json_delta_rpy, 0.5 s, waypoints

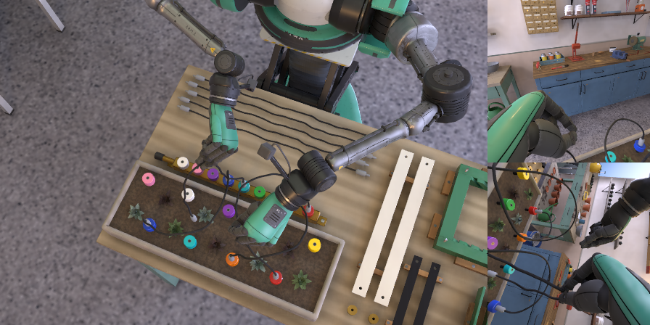R 578 -52 325, 69 -46 -56, 55 83 0, 0, tips 16 42 126, 20 55 127, 7 45 63, -10 43 56, -22 42 51. L 686 75 327, 17 -57 -80, -98 0 -21, 0, tips 14 -41 123, 18 -52 125, 6 -44 68, -10 -42 61, -22 -40 55. Base. Camera 903 270 1413, -31 -20 -93, -40 92 -7

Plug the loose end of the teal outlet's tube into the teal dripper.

{"right": {"position": {"x": -2.9, "y": 1.0, "z": 1.3}, "rotation": {"roll": -0.6, "pitch": -0.3, "yaw": -0.1}, "thumb": {"thumb_x": -0.5, "thumb_y": 11.0, "thumb_z": -3.1}, "index": {"index_x": -1.5, "index_y": -12.1, "index_z": -4.2}, "middle": {"middle_x": 0.0, "middle_y": 0.0, "middle_z": 1.5}, "ring": {"ring_x": 0.0, "ring_y": -0.5, "ring_z": 1.4}, "little": {"little_x": 1.0, "little_y": -0.5, "little_z": 1.3}}, "left": {"position": {"x": 0.2, "y": -0.1, "z": 0.0}, "thumb": {"thumb_x": 0.1, "thumb_y": -3.5, "thumb_z": -0.9}, "index": {"index_x": -0.4, "index_y": 3.3, "index_z": -1.1}, "middle": {"middle_x": 0.0, "middle_y": 0.0, "middle_z": 0.8}, "ring": {"ring_x": 0.0, "ring_y": -0.1, "ring_z": 0.0}, "little": {"little_x": 0.2, "little_y": 0.0, "little_z": -0.1}}}
